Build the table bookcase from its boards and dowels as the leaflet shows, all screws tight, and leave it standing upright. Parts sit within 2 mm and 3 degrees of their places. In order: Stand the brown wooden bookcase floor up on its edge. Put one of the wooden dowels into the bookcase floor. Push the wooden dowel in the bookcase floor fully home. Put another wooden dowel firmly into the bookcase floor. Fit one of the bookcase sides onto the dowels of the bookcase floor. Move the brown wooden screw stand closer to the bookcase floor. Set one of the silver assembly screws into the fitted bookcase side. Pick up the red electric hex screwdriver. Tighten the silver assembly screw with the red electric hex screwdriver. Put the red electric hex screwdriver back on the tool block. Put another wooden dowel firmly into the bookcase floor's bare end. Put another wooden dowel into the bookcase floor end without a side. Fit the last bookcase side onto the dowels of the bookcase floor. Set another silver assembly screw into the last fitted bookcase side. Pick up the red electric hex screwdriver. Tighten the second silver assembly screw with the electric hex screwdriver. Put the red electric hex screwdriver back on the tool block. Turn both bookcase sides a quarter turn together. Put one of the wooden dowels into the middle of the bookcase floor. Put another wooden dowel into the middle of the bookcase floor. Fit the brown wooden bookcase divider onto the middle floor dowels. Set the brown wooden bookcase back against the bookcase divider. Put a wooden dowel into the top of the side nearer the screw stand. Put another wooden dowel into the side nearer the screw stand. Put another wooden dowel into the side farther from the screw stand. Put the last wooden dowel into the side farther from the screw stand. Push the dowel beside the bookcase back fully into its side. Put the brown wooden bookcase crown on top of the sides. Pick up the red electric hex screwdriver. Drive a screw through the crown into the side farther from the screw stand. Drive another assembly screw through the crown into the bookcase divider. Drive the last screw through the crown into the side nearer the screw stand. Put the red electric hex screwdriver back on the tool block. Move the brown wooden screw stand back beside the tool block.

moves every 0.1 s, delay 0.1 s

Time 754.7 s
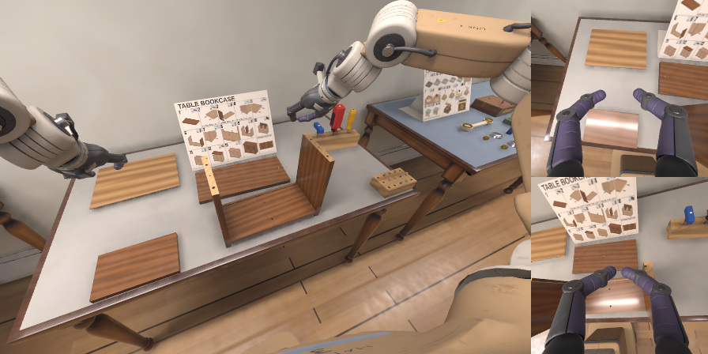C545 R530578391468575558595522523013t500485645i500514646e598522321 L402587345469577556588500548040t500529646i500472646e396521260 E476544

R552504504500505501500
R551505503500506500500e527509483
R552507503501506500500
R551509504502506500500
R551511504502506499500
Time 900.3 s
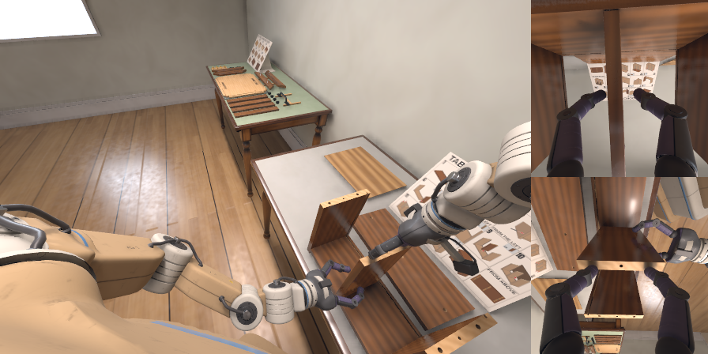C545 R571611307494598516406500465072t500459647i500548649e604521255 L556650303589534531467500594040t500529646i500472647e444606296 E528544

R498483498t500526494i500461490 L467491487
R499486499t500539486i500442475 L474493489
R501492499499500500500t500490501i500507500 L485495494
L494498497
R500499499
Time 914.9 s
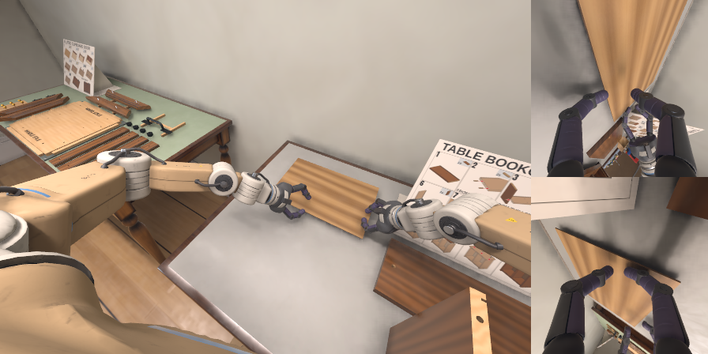C545 R581640348493580560454550427014t500483646i500514646e600556259 L532637358573562528538429560033t500525646i500476646e429575327 E528544

hold
Ri500504502
R500500498i500505502
hold
Ri500506502
hold
L501499501
Ri500507502 L503501503500499501500
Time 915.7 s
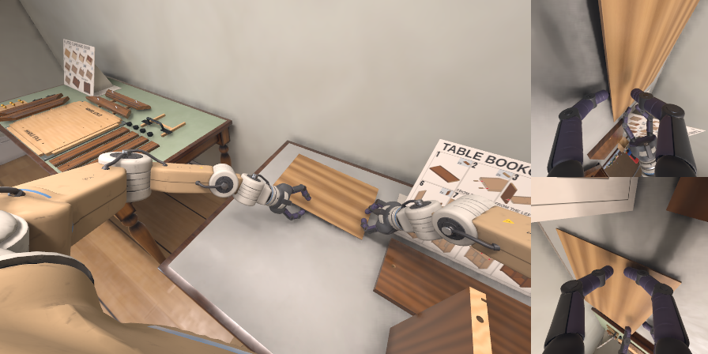C545 R581640348493580560454550427015t500483646i500514646e599556259 L532638358573562528538429560033t500525646i500476646e429575327 E528544

Ri500507503 L505501506
Ri500508503 L506500508
L506499509
L505498507
Ri500507502 L503498504
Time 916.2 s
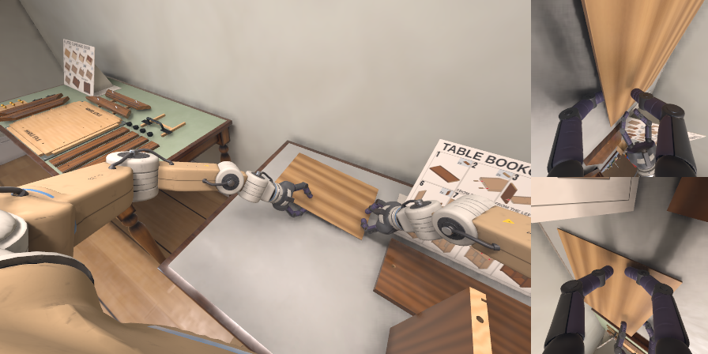C545 R581640348493580560454551427016t500483646i500515647e599556259 L535639362572563528538430560033t500525646i500476646e433575327 E528544

L502498501
Ri500508502
hold
hold
R499497497 L500495499t500495500i500504500
R499492497499500500500 L500492499501500499500
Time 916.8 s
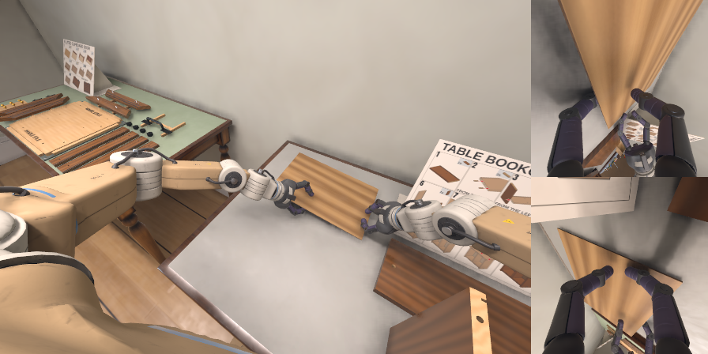C545 R581640348493580560454551427016t500483646i500516647e600556259 L536639363572563528538430560033t500525646i500476646e434575328 E528544

R500488497 L500489499t500495500i500500501
R500485498 L499487498t500495500i500499500
R500486497i500501500 L500487498500501500500t500495500
R500486496i500499500 L500487499t500495500
R500487493 L500487500t500495500
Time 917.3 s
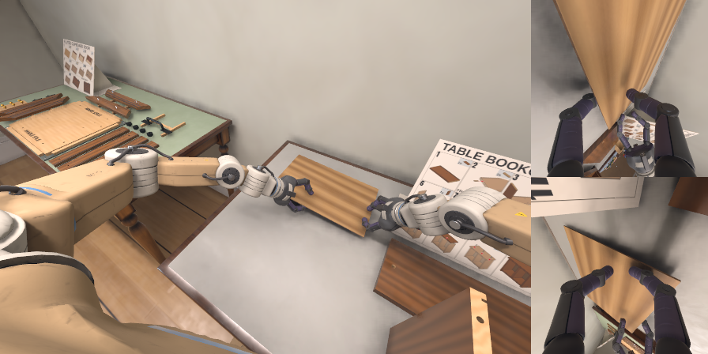C545 R581634348493580559454550426022t500483646i500522648e602551258 L535633363573562528537429560026t500516646i500474647e432572328 E528544

R499489490i500498499e506489497 L501487500t500495500
R499489489500500501500i500498499 L502487500t500495500
R500489489i500498499 L501487500t500495500
R500489489i500498500 L501487501t500495500
R500490489i500498500 L501487501t500495500
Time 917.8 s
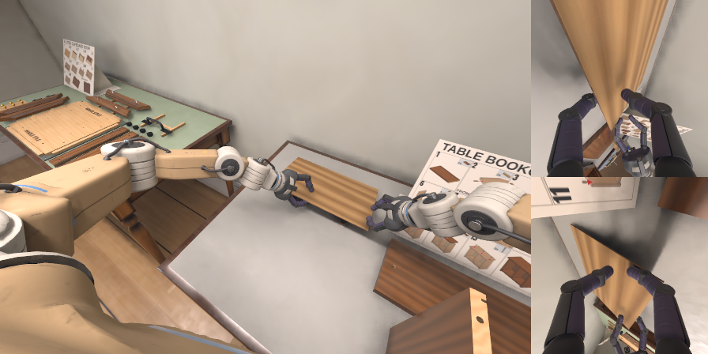C545 R580629343493580559454550427019t500483646i500518647e607546256 L536628364573562528538429560019t500509646i500473647e432569330 E528544

R500489489 L501487501t500492496i500517495
R500489489 L501488501t500480487i500537483
R499489489 L502488502t500471477i500551467
R499489490 L502487502t500474479i500543469
R499490490 L503488502
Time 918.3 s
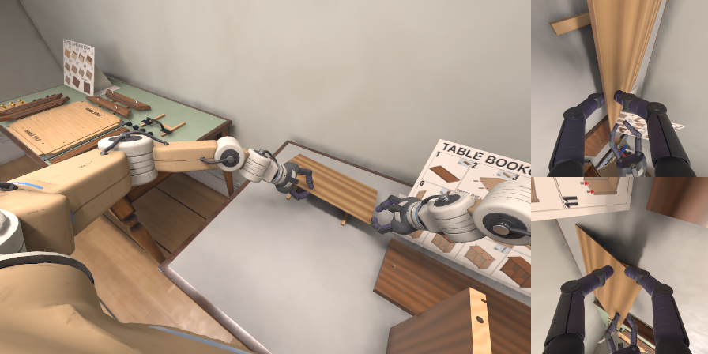C545 R580624338493580559454550427016t500483646i500516647e611542252 L537622366573562528538429559000t500498641i500486644e432566331 E528544

R500490489 L502488502t500480486i500536477
R500489489 L502488502t500485490i500530483
R499490490 L502489502t500489493i500523488
R500494493 L501492501t500485490i500529484
R500497497 Lt500481487i500533480
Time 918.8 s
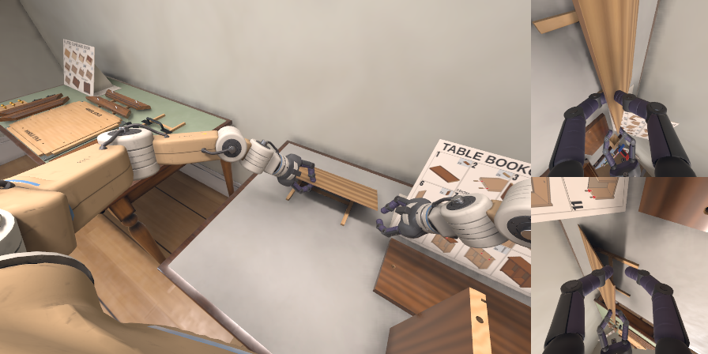C545 R580619333493580559454550427016t500483646i500516647e614539249 L538617367573562528538429560000t500499641i500486644e433564332 E528544

R500498499 Lt500478483i500538475
Lt500475480i500541470
Lt500474478i500543467
Lt500472478i500545466
hold
R499498499
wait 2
